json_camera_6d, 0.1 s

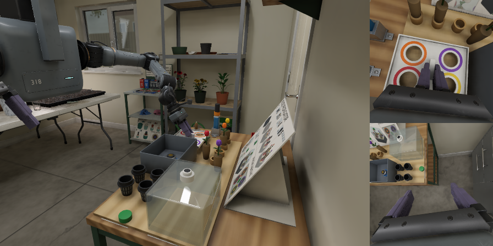R -350 22 408, 49 82 30, -21 45 -87, 94. L 21 50 1022, 52 85 6, -38 30 -88, 13. Base. Camera 436, 0 -95 -32
{"right": {"position": [-0.350, 0.022, 0.408], "rotation": [0.844, -0.362, -0.397, -0.215, 0.450, -0.867], "gripper": 0.094}, "left": {"position": [0.021, 0.050, 1.022], "rotation": [0.765, -0.432, -0.478, -0.379, 0.299, -0.876], "gripper": 0.013}, "base": [0.000, 0.000, 0.000]}

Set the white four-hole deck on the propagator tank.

{"right": {"position": [-0.350, 0.022, 0.408], "rotation": [0.843, -0.362, -0.397, -0.215, 0.450, -0.867], "gripper": 0.094}, "left": {"position": [0.018, 0.008, 1.002], "rotation": [0.764, -0.434, -0.479, -0.379, 0.299, -0.876], "gripper": 0.006}, "base": [0.000, 0.000, 0.000]}
